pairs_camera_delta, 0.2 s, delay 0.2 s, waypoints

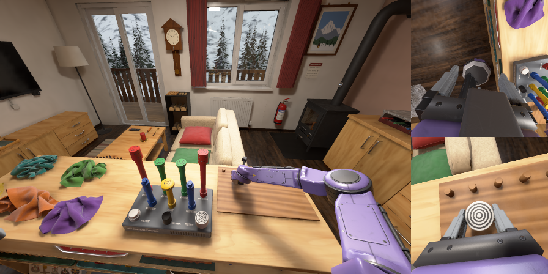R 194 245 834, 6 35 94, 99 6 -8, 57. L -534 259 297, 0 84 54, 48 -47 74, 94. Base. Camera 709, 0 -84 -54

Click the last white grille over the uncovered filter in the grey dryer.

R: position x=-60 y=+4 z=-81 rotation rx=+0.1 ry=-6.2 rz=-4.0 grip=-10 | L: position x=+0 y=+0 z=+1 | base forward=+0 left=+0 turn_left=+0.0
